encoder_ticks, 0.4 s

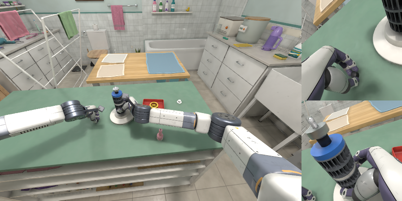R joints 62 17 -82 94 8 -52 133, 618 123 909, 27 78 -57, 94 -33 0, 49, tips 16 13 124, 24 76 125, 6 77 125, -10 43 56, -22 42 51. L joints 84 57 -105 106 44 -55 74, 581 275 846, 0 0 -100, -100 -10 0, 8, tips 15 -36 124, 24 -61 126, 7 -59 126, -10 -40 63, -21 -39 57. Torso joints 669. Base. Camera 132 -8 1387, 74 -7 -67, -9 -100 0
2749,2241,1111,3112,2144,1453,3567,49,16,13,124,24,76,125,6,77,125,-10,43,56,-22,42,51,3008,2700,848,3253,2544,1420,2885,8,15,-36,124,24,-61,126,7,-59,126,-10,-40,63,-21,-39,57,669,0,0,2048

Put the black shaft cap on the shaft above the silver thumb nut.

2747,2241,1109,3108,2142,1455,3566,34,14,36,120,23,66,123,6,66,122,-11,43,56,-21,41,51,3023,2703,855,3262,2564,1407,2870,0,16,-44,122,23,-57,125,7,-55,124,-10,-40,60,-21,-40,54,670,0,0,2048
